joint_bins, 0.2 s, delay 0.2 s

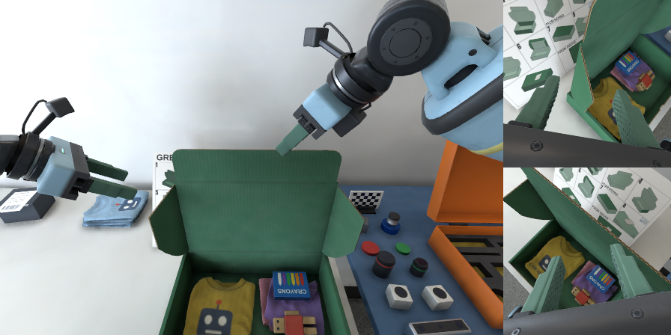R joints 113 31 -63 98 84 -84 13, 544 -71 1232, 43 44 -79, 79 -61 9, 51. L joints 90 63 -54 109 97 -63 -12, 534 236 1148, 45 -61 -65, -81 -58 -2, 59. Torso joints 469. Base. Head 0 31. Camera 162 0 1411, 85 0 -52, 0 -100 0

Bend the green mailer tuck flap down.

128 118 129 107 137 125 97 117 127 118 130 107 143 114 95 136 128 128 128 128 128 128
